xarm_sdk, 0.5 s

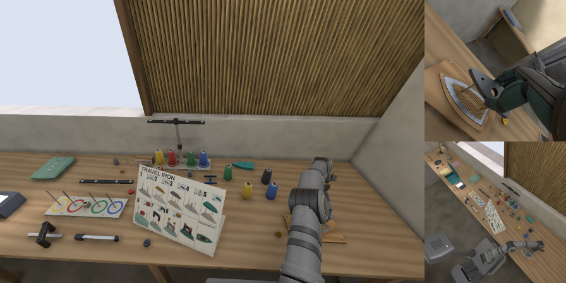R 430 -290 902, -1 4 -100, -100 0 1, 40, tips 13 26 104, 17 78 106, 4 80 105. Base. Camera 28 161 1574, 80 3 -59, 4 -100 0
arm.set_servo_cartesian([429.9, -289.9, 902.3, 179.2, 2.6, -89.9])
arm.set_gripper_position(424)
arm.move_thumb(13.2, 26.2, 103.9)
arm.move_index(17.5, 78.0, 105.9)
arm.move_middle(3.6, 80.0, 105.3)
base.move(0.0, 0.0, 0.0)

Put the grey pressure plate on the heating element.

arm.set_servo_cartesian([429.5, -290.1, 894.1, 179.1, 2.6, -89.9])
arm.set_gripper_position(268)
arm.move_thumb(16.2, 56.2, 89.9)
arm.move_index(16.5, 54.5, 104.8)
arm.move_middle(4.1, 66.4, 104.2)
